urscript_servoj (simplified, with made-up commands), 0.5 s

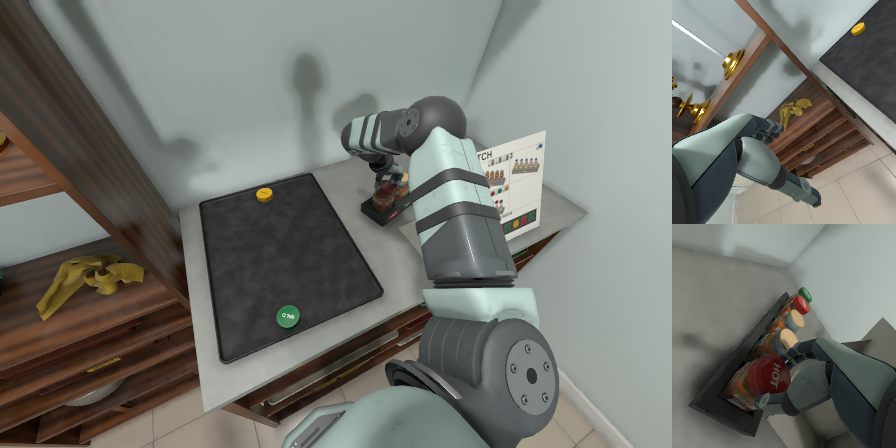R joints 122 33 8 70 60 -15 31, 497 -558 117, 0 1 -100, -9 -100 -1, 49, tips 16 7 105, 20 71 106, 5 68 105, -9 36 47. L joints 170 54 55 138 73 -17 -11, 379 228 321, 0 0 -100, -100 0 0, 81, tips 13 10 103, 18 -89 104, 3 -89 105, -11 -90 102. Torso joints 711. Base. Head -39 49. Camera 114 -50 641, 51 -41 -75, -63 -78 0
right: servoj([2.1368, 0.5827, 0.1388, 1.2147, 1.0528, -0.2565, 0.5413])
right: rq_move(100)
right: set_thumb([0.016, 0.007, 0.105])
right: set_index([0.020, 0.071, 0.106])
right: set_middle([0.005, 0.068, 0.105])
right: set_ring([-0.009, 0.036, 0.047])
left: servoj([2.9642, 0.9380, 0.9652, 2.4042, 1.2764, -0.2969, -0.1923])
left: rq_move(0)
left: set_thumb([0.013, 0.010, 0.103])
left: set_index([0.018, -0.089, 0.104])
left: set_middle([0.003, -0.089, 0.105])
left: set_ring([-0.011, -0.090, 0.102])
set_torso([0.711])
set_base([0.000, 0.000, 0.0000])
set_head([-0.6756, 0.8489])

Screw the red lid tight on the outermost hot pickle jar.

right: servoj([2.1579, 0.5774, 0.1344, 1.2158, 1.0652, -0.2698, 0.5320])
right: rq_move(59)
right: set_thumb([0.016, 0.000, 0.104])
right: set_index([0.020, 0.078, 0.106])
right: set_middle([0.005, 0.077, 0.105])
right: set_ring([-0.009, 0.035, 0.049])
left: servoj([2.9650, 0.9389, 0.9654, 2.4046, 1.2770, -0.2976, -0.1926])
set_base([0.000, 0.000, 0.0005])
set_head([-0.6744, 0.8487])
